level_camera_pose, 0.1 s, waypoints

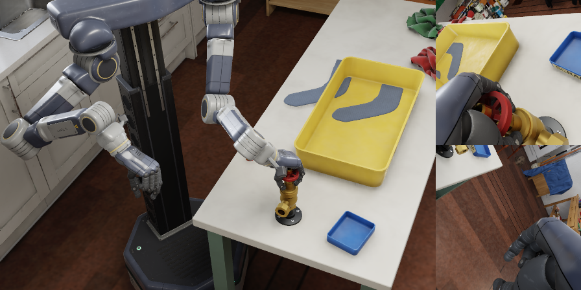R -268 1126 1063, -7 94 -33, 98 0 -21, 14, tips 15 26 125, 15 67 125, 6 44 74, -10 40 66, -21 39 60. L 118 1261 1202, 1 100 -1, -86 0 -51, 25, tips 15 -29 123, 21 -70 124, 4 -69 124, -13 -67 122, -27 -69 109. Base. Camera 1405, -5 67 74, 100 7 0
R433781516493594467598500479014t500500500i500500500m500500500r500500500l500500500 L529815551501600499414500449025t500500500i500500500m500500500r500500500l500500500 B500500500

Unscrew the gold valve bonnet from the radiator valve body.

R433781516493594466598500479014r500499500 L529815551500600500404500472033t500508501i500494500m500494500r500492500l500492500
